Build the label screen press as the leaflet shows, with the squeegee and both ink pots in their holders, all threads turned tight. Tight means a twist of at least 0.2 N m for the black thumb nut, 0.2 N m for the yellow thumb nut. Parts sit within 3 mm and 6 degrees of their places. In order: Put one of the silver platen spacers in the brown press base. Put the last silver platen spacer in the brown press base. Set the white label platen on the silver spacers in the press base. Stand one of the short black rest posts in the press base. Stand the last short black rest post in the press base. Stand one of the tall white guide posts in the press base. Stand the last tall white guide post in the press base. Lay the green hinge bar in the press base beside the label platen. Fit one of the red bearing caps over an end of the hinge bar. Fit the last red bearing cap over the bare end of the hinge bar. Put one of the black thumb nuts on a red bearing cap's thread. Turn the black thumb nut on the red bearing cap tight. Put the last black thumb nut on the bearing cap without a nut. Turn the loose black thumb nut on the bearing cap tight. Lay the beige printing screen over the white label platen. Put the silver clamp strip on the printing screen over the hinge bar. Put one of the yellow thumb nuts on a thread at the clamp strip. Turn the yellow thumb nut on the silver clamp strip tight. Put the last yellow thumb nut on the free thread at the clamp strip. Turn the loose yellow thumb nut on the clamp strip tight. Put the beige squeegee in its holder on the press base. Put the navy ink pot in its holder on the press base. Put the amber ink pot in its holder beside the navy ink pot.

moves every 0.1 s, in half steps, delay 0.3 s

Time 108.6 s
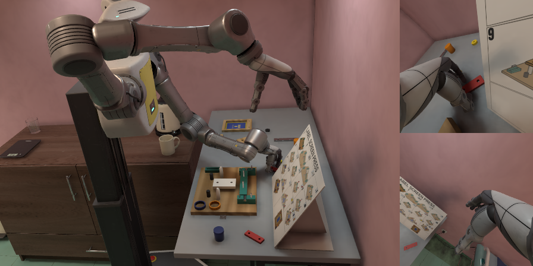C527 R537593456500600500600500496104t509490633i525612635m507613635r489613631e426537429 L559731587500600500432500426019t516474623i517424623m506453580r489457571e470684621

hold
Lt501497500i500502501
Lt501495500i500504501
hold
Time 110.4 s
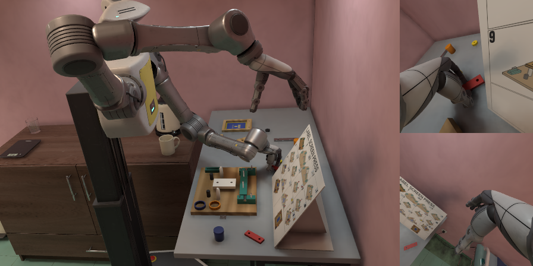C527 R537593456500600500600500496104t509490633i525612635m507613635r489613631e426537429 L559728587500600500432500426007t517465622i518431623m507453575r489457566e470684621

L474426462502548501500t501487496m500500497r500499498e507496526
L466444450502564501500t501487495m500499498e502498535
L463464444499572502500t500487495m500499498r500498499e499498540
L461480443499576502500t500487495m500499499e501496544
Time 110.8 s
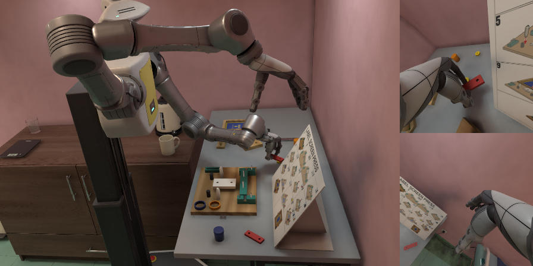C527 R536593456500600500600500496104t509490633i525612635m507613635r489613631e426537429 L558711584501600500425500434007t517465622i518431623m507453571r489456562e473682623

L461492440499576502500t500487496m500499499e504494547
L459498439499578502500t500487496
L459500439497578500500t500487496
L461500440497578500500t500487496
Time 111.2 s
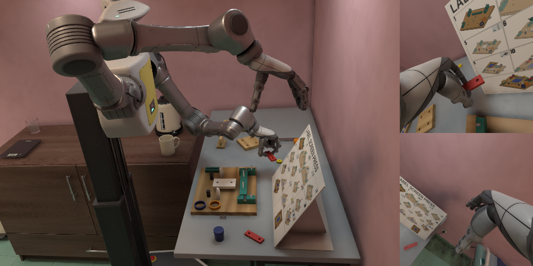C527 R536593456500600500600500496104t509490633i525612635m507613635r489613631e426537429 L550702572500600501402500480007t517465622i518431623m507452568r489454560e473682632

L461500440499576502500t500487495
L461500440499576502500t500487495e543466529
L459500439497578500500t500487495
L461498440496576502500t500487496
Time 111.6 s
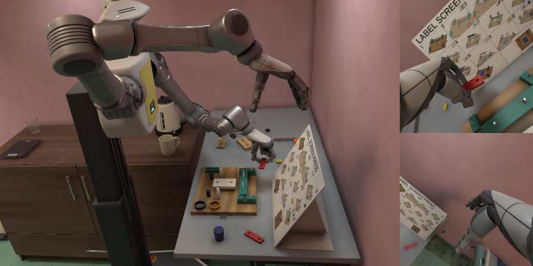C527 R536593456500600500600500496104t509490633i525612635m507613635r489613631e426537429 L542702559501600501407500537008t517465622i518431623m507451568r489453560e475679641

L461498440497576503500t500487496
L461498440497576503500t500487496
L461498440499576502500t500487495
L464506443499572502500t500487495
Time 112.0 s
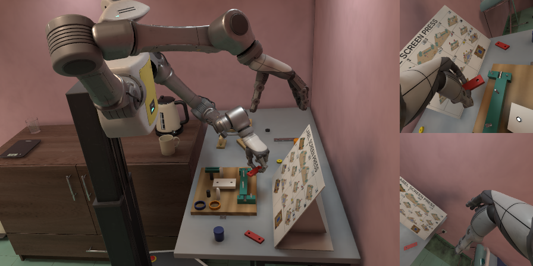C527 R536593456500600500600500496104t509490633i525612635m507613635r489613631e426537429 L533703545501600501442500582008t517465622i518431623m507451568r489453560e485671645

L469520452497562503500t500487496
L478532467497544503500t500487496
L488542486499520502500t500487496
L496538499t500487495
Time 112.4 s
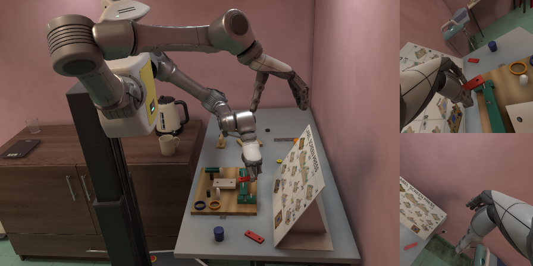C527 R536593456500600500600500496104t509490633i525612635m507613635r489613631e426537429 L525703532501600501495499600008t517465622i518431623m507451568r489453560e499660640

L497526503t500487495
L499514502t500487495
Lt500487496
L499500502t500487496
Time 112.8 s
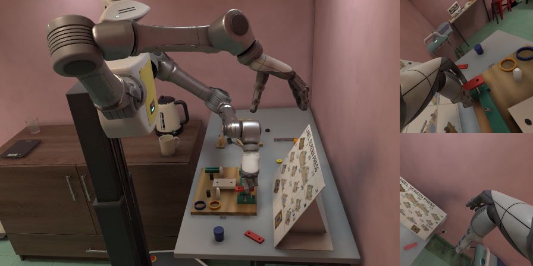C527 R537593456500600500600500496104t509490633i525612635m507613635r489613631e426537429 L522711527500600501515499599008t517465622i518431623m507451568r489453560e502658635

Lt500487496
Lt500487495
L497500503499498502500t500487495
L499502504496496505500t500487495
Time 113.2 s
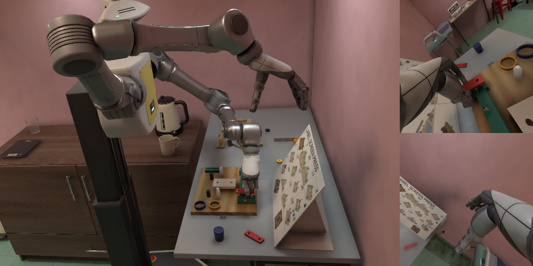C527 R536593456500600500600500496104t509490633i525612635m507613635r489613631e426537429 L522713527500600500515500599008t517465622i518431623m507451568r489453560e501659635

L501506506496496505500t500487496
L499508504t500487496
L499508502t500487496
L499508502t500487495
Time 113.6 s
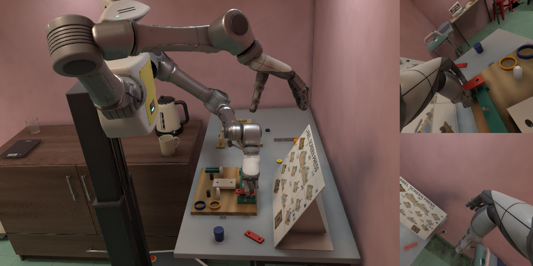C527 R536593456500600500600500496104t509490633i525612635m507613635r489613631e426537429 L522714528498600499513501599008t517465622i518431623m507451568r489453560e501660635

L497508503t500487495
L497508503t500487495
L497508500t500487496
L497508500t500487496
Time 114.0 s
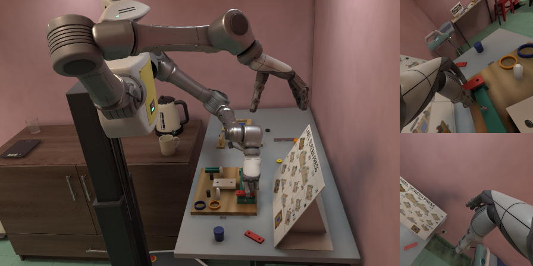C527 R536593456500600500600500496104t509490633i525612635m507613635r489613631e426537429 L523716528497600499512502599008t517465622i518431623m507451568r489453560e500661635

L497508503t500487496
L497508503t500487495
L499506502t500487495
Lt500487495
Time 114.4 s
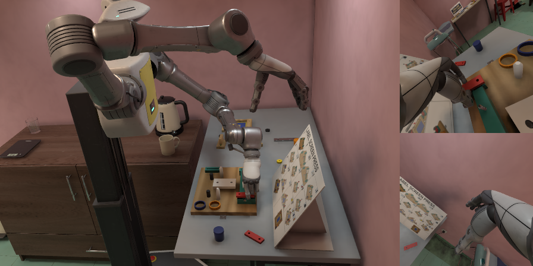C527 R536593456500600500600500496104t509490633i525612635m507613635r489613631e426537429 L522718528497600498512502599008t517465622i518431623m507451568r489453560e499661635

Lt500487496
L496498502t500488496
Lt500488496
Rm500499500 Lt500487495
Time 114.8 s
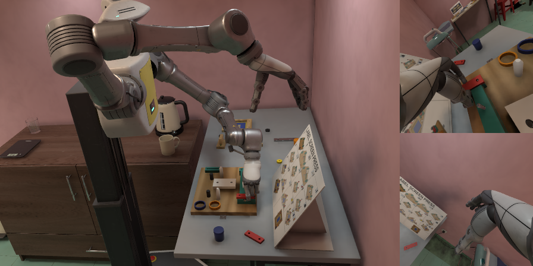C527 R536593456500600500600500496104t509490633i525612635m507613635r489613631e426537429 L523720528497600499512502599008t517465622i518431623m507451568r489453560e499662635

Ri497500500m499484499r500491501 Lt500487495
Ri494500500m498457486r499460495 Lt500487496
Ri493500499m500442461r500434467 Lt499488496
Ri495500499m501456450r500446446 Lt499488496
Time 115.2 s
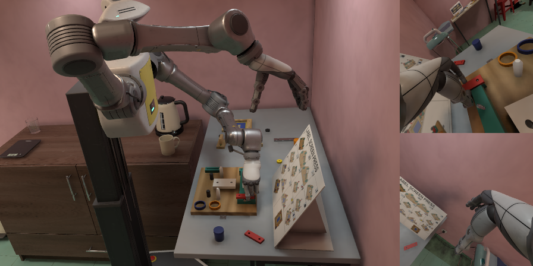C527 R536593456500600500600500496104t509490633i525612635m507612635r489613631e426537429 L522720528497600499512502599008t517465622i518431623m507451568r489453560e499662635

Rm502480463r502475453 Lt499487496
Rr501497474 Lt499487496
Rm500499495r501500491 Lt499487496
Rm500500498r500500495 Lt499487496
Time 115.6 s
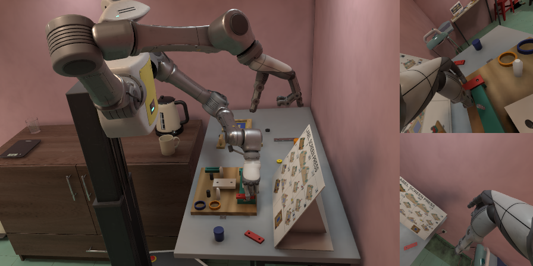C527 R536593456500600500600500496075t509490633i518612634m506552598r488547599e426537429 L522720528497600499512502599008t517465622i518431623m507451568r489453560e499662635

Lt499487495
Lt499487495
Lt499488496
Rt500503501i499495502 Lt499489496i502511495
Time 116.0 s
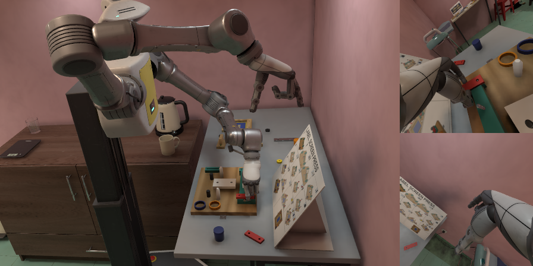C527 R536593456500600500600500496073t509490633i517612634m506547581r489543573e426537429 L522720528497600499512502599008t517465622i518431623m507451568r489453560e499662635

Rt501506501i499490502 Lt500496499i501505498
Rt502509500i500487501 L499496502t500501500i500500501
Rt501510500i500489500 Li500499500
Rt501510500i500491498 L497496503
Rt502510498i500491495 L497496503t500500499i500499499
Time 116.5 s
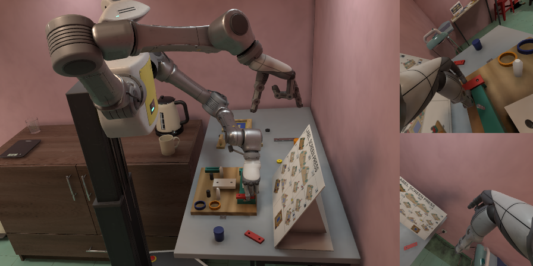C527 R536593456500600500600500496068t509493634i516607636m506547580r489543571e426537429 L522720528497600499512502599008t517466622i518431623m507451568r489453560e499662635

Rt502510494i500491491 L499494502t500502500i500498500
Rt502510491i500491490 L499490502t499505500i499496500
Rt502509490i500491493 L497484503t499505500m500501502r500501502
Rt502510494i500496497 L499464507500498500500i500499500m500501506r500502505
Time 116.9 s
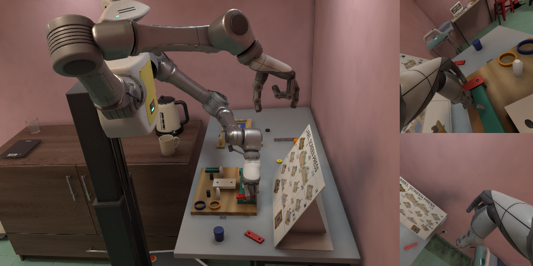C527 R536593456500600500600500496047t511506634i516591634m506547580r489543571e426537429 L522720528497600498512502599011t517467622i518429623m507451568r489453560e499662635

Rt502508497i501496499 L503440513500496500500m500502508r500503507
Rt499501502 L512432533500490500500m500501508r500502507
Rt499504502i501490497m500500498r500500498 L522436559500484500500m500500506r500501505
Rt499495500i500499500m501500500r501500500 L531454586500478500500r500500503
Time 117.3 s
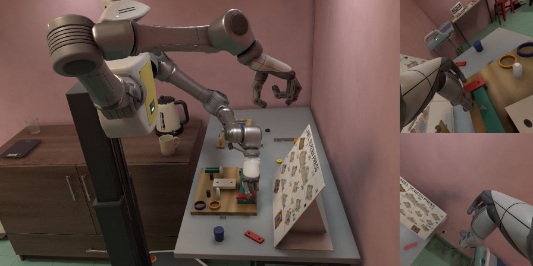C527 R536593456500600500600500496028t514519623i517580624m506547580r489543571e426537429 L522715528497600499512502599017t516472622i517425623m507452570r489455563e500661636

Rt500500498i500501501m500500501r500500501 L538472603500472500500r500500502
Rt500500498m500500501r500500501 L542482608501470498500m500500501
Rt501503499 L542484608501470498500
Rt501507499i501494499m500500499 L542484608503470500500
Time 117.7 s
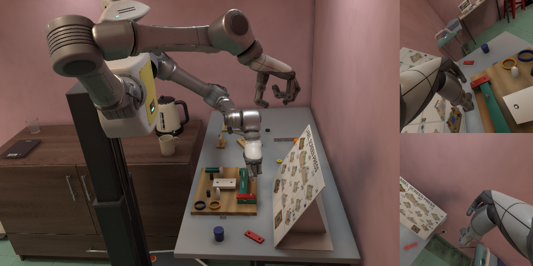C527 R536593456500600500600500496022t515523624i518574622m507547579r489543570e426537429 L527703540498600498500502600017t516473622i518426623m507453579r489457570e500656648

Rt500502500i499500500 L543484606503470500500
Ri499502500 L543484606501470498500
Rm500500501 L542484608501468498500
Ri500501500 L538484605503470500500
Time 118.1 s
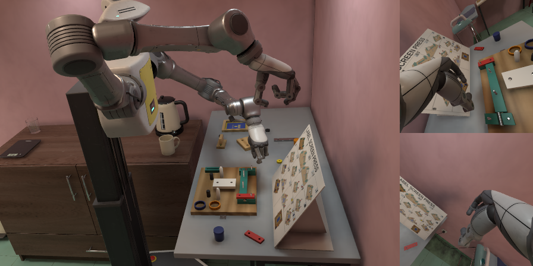C527 R536593456500600500600500496021t515524622i517576623m507547580r489543571e426537429 L537699563499600499477501597017t516473622i518426623m507453580r489457571e493653666

L536486598503474500500
L530488575500478500500
L518492548500486500500
L508496525
